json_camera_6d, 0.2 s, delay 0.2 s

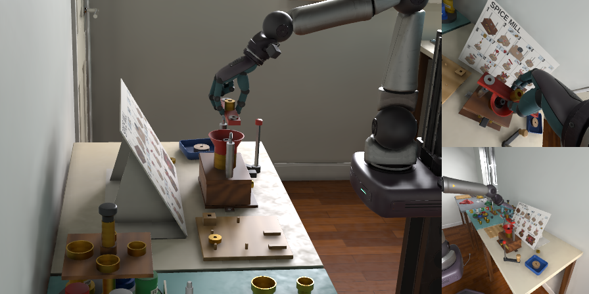R 22 -96 1852, -4 93 36, -99 1 -13, 24, tips 15 27 124, 23 66 125, 6 66 126, -10 43 56, -22 42 51. Base. Camera 801, 4 -93 -35
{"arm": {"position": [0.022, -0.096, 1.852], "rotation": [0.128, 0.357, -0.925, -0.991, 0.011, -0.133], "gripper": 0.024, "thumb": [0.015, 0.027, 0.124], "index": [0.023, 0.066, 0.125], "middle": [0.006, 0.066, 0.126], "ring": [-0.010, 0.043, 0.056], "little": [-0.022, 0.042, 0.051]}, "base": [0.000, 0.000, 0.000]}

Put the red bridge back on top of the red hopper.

{"arm": {"position": [0.017, -0.085, 1.865], "rotation": [0.127, 0.359, -0.925, -0.991, 0.008, -0.133], "gripper": 0.009, "thumb": [0.017, 0.052, 0.116], "index": [0.022, 0.055, 0.122], "middle": [0.005, 0.052, 0.120], "ring": [-0.010, 0.043, 0.056], "little": [-0.022, 0.042, 0.051]}, "base": [0.000, 0.000, 0.000]}
